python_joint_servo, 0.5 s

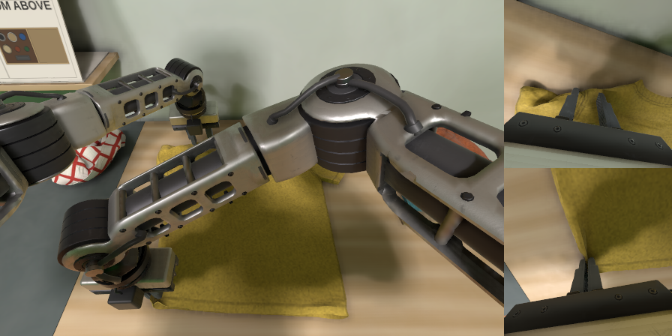R joints 85 -22 -111 87 -94 71 108, 245 168 814, 1 0 -100, 4 -100 0, 3. L joints 74 13 -84 45 -109 71 39, 628 136 819, 21 0 -98, 9 -100 2, 34. Torso joints 396. Base. Head 0 48. Camera 118 0 1268, 67 0 -74, 0 -100 0
right.servo_j([1.484, -0.381, -1.937, 1.512, -1.643, 1.235, 1.885])
right.gripper.move(0.003)
left.servo_j([1.296, 0.229, -1.462, 0.786, -1.910, 1.234, 0.679])
left.gripper.move(0.034)
torso.move(0.396)
base.move(0.000, 0.000, 0.000)
head.move(-0.001, 0.837)

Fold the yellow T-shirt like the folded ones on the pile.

right.servo_j([1.478, -0.382, -1.943, 1.509, -1.647, 1.229, 1.884])
right.gripper.move(0.004)
left.servo_j([1.304, 0.223, -1.455, 0.758, -1.900, 1.236, 0.655])
head.move(-0.002, 0.835)
